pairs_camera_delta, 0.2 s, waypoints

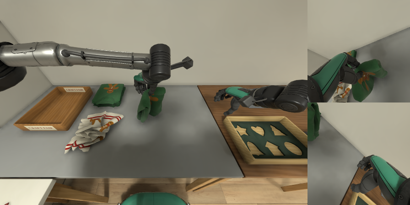R 310 15 468, -3 58 81, -17 -81 57, 60, tips 15 9 125, 21 84 125, 4 85 125, -12 85 121, -27 83 111. L -19 -42 453, -3 65 76, 39 71 -59, 3, tips 17 -42 122, 21 -61 126, 4 -60 125, -13 -55 122, -28 -57 109. Base. Head 0 36. Camera 484, 0 -72 -70

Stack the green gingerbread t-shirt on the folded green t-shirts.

R: position x=+0 y=+0 z=+0 grip=-1 thumb thumb_x=+0 thumb_y=+0 thumb_z=+0 index index_x=+0 index_y=+0 index_z=+0 middle middle_x=+0 middle_y=-1 middle_z=+0 ring ring_x=+0 ring_y=+0 ring_z=+0 little little_x=+0 little_y=+3 little_z=-2 | L: position x=-13 y=-20 z=-9 rotation rx=-0.3 ry=+4.1 rz=+4.1 grip=-3 thumb thumb_x=+1 thumb_y=-17 thumb_z=-8 index index_x=-1 index_y=+15 index_z=-5 middle middle_x=+0 middle_y=+5 middle_z=-3 ring ring_x=+0 ring_y=-1 ring_z=+0 little little_x=+0 little_y=+0 little_z=+0
